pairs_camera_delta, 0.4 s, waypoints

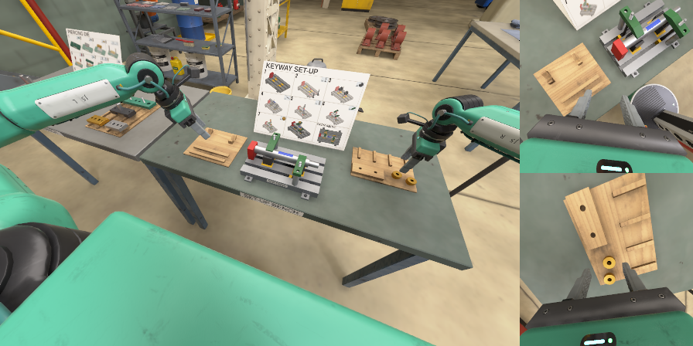R 511 -35 635, -1 62 79, 49 -69 54, 60. L -185 -143 589, 39 43 81, 41 71 -57, 55. Base. Camera 559, 0 -63 -78

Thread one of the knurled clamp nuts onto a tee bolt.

R: position x=+13 y=+2 z=+3 rotation rx=-0.9 ry=-1.1 rz=-2.4 | L: position x=-1 y=+0 z=+0 | base forward=-1 left=+0 turn_left=+0.0
